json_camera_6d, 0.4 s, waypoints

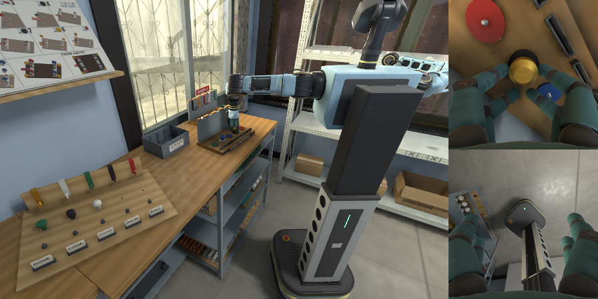R 847 -271 1234, 0 86 52, 74 35 -57, 112, tips 19 -66 131, 19 66 131, -19 66 131, -19 -66 131. L 57 -134 1422, 0 85 52, 22 51 -83, 35, tips 19 26 132, 19 -26 131, -19 -12 128, -19 12 128. Base. Camera 676, 0 -86 -52
{"right": {"position": [0.847, -0.271, 1.234], "rotation": [0.671, -0.381, 0.636, 0.741, 0.350, -0.573], "gripper": 0.112, "thumb": [0.019, -0.066, 0.131], "index": [0.019, 0.066, 0.131], "middle": [-0.019, 0.066, 0.131], "ring": [-0.019, -0.066, 0.131]}, "left": {"position": [0.057, -0.134, 1.422], "rotation": [0.975, -0.115, 0.193, 0.224, 0.506, -0.833], "gripper": 0.035, "thumb": [0.019, 0.026, 0.132], "index": [0.019, -0.026, 0.131], "middle": [-0.019, -0.012, 0.128], "ring": [-0.019, 0.012, 0.128]}, "base": [0.000, 0.000, 0.000]}

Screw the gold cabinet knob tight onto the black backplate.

{"right": {"position": [0.847, -0.271, 1.234], "rotation": [0.671, -0.381, 0.636, 0.741, 0.349, -0.573], "gripper": 0.112, "thumb": [0.019, -0.066, 0.131], "index": [0.019, 0.066, 0.131], "middle": [-0.019, 0.066, 0.131], "ring": [-0.019, -0.066, 0.131]}, "left": {"position": [0.066, -0.130, 1.416], "rotation": [0.542, -0.434, 0.720, 0.840, 0.282, -0.463], "gripper": 0.041, "thumb": [0.019, 0.029, 0.132], "index": [0.019, -0.028, 0.131], "middle": [-0.019, -0.026, 0.130], "ring": [-0.019, 0.027, 0.131]}, "base": [0.000, 0.000, 0.000]}
